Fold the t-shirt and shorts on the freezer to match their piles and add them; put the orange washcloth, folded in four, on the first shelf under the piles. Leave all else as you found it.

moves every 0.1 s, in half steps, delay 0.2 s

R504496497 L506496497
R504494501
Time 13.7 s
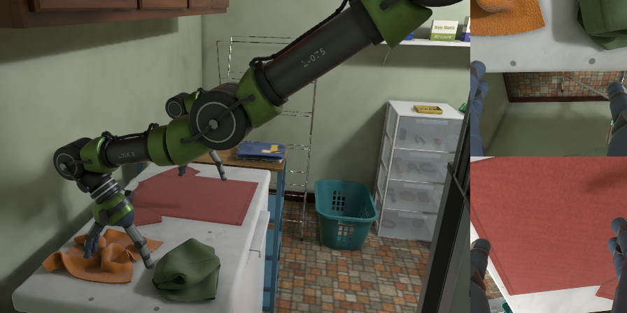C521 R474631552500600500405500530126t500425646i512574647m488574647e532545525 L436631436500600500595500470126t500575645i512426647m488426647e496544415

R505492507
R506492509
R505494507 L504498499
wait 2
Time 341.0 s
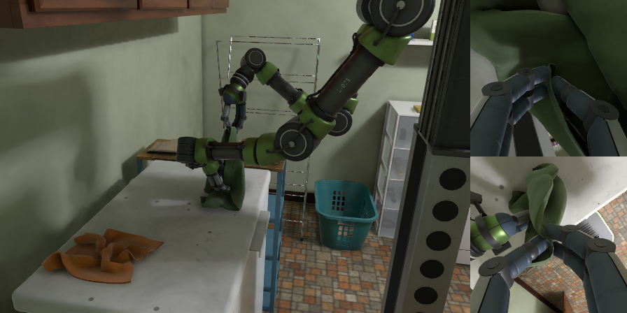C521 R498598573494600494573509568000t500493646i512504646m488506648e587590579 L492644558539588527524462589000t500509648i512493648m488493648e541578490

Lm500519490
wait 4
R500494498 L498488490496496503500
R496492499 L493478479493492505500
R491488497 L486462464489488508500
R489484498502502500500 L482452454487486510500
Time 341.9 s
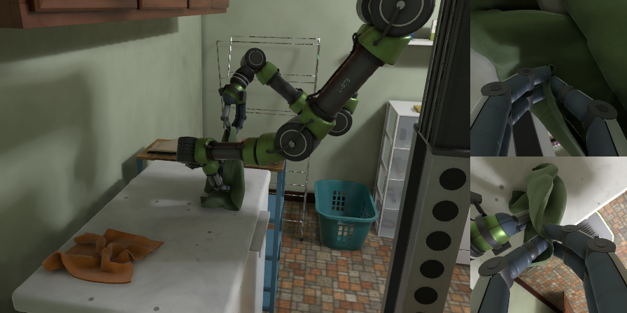C521 R498598573494600494573509568000t500493646i512504646m488506648e587590579 L491643557538589527523463590000t500506646i512494648m488493647e543579489

R488482498 L478444449485482510500
R486482498 L477442447484482513500
R486482498 L477442447484482513500
R486482498502502500500 L477442447484482513500
R483478497 L476440453484480513500
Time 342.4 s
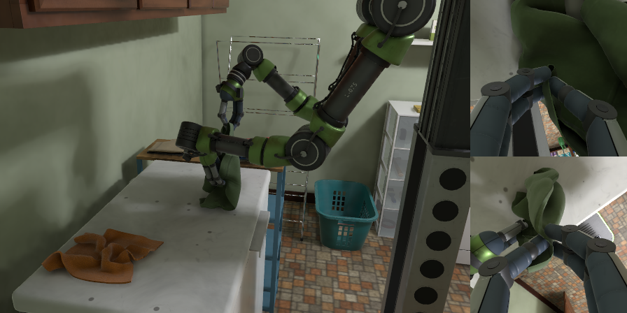C521 R495595573494600495574508567000t500493646i512504646m488506648e582588579 L487633547527594521515474596000t500506646i512494648m488493647e549583484

R481476495502504498500 L477434457484478513500
R477474494 L477432461484476513500
R474474492502504498500 L478430463484476513500
R474474492 L476430465486476512500
R474472492502504498500 L476428467486476512500
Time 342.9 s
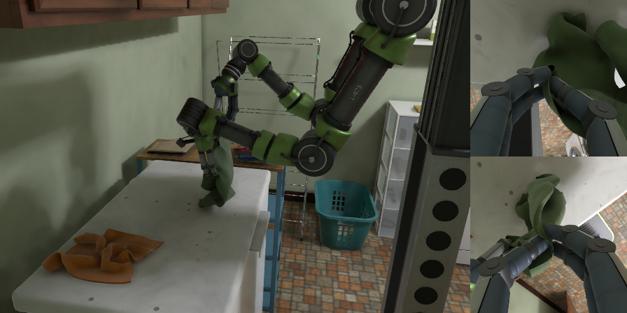C521 R490590572495600496575506566000t500493646i512504646m488506648e575586579 L481619537515598513501487599000t500506646i512494648m488493647e552585481

R474472492502504498500 L476430467486478514500
R474472492502504500500 L476430467484478515500
R474474492502504500500 L474430468486476512500
R473474494502504500500 L473428472487476508500
R469474495502504498500 L468428477493476505500
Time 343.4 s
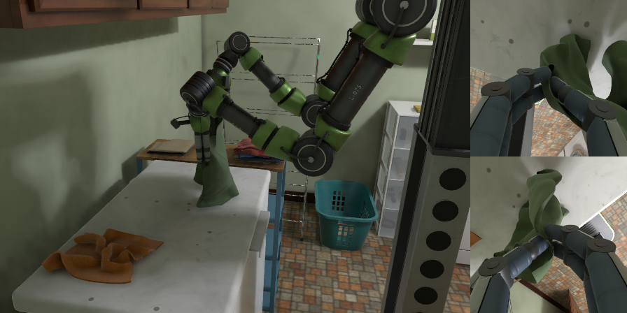C521 R484585570497600497577504564000t500493646i512504646m488506648e567582578 L475604529504600504484497599000t500506646i512494648m488493647e550584482

R467476495502504498500 L465428483496476503500
R465476496502504498500 L461428486498474502500
R463476496502504498500 L462428488500474500500
R463476498502504500500 L462428488500474500500
R465476498502504500500 L464430488500476500500
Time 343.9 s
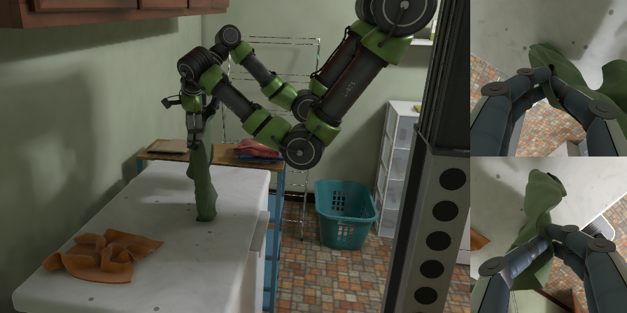C521 R476579569499600499579502561000t500493646i512504646m488506648e558577578 L466587524500600500464500593000t500506646i512494648m488493647e541579484

R471478497502504500500 L470440491500480500500
R479482497502504500500 L479452493500484500500
R489490498 L489472496500490500500
hold
R502498500500500500500
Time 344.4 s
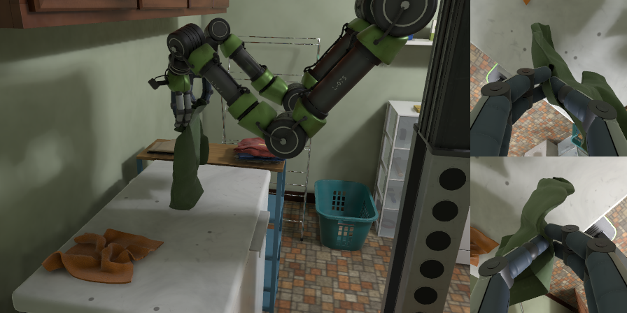C521 R469575569500600500581500559000t500493646i512504646m488506648e552573577 L460576523501600500450500587000t500505646i512494648m488493647e532573486

hold
L502498500
hold
hold
hold
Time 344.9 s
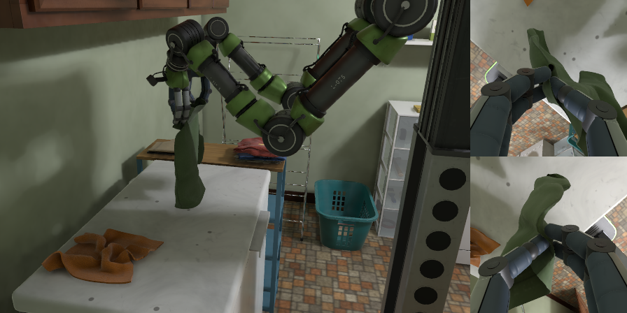C521 R469575569500600500581500559000t500493646i512504646m488506648e552573577 L459575522501600500450501587000t500505646i512494648m488493647e532573486

hold
hold
hold
hold
hold
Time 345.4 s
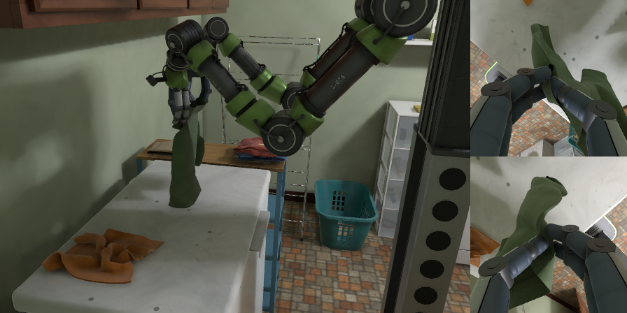C521 R469575569500600500581500559000t500493646i512504646m488506648e552573577 L459575522501600500450501587000t500505646i512494648m488493647e532573486

hold
hold
hold
hold
hold
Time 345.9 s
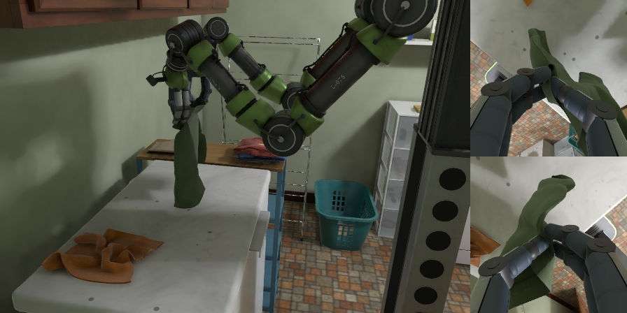C521 R469575569500600500581500559000t500493646i512504646m488506648e552573577 L459575522501600500450501587000t500505646i512494648m488493647e532573486

hold
hold
hold
hold
hold
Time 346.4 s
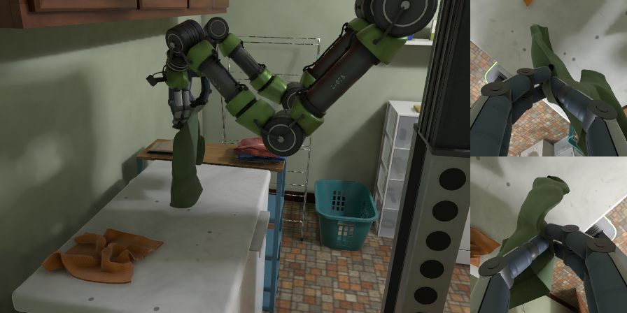C521 R469575569500600500581500559000t500493646i512504646m488506648e552573577 L459575522501600500450501587000t500505646i512494648m488493647e532573486

hold
hold
hold
hold
hold
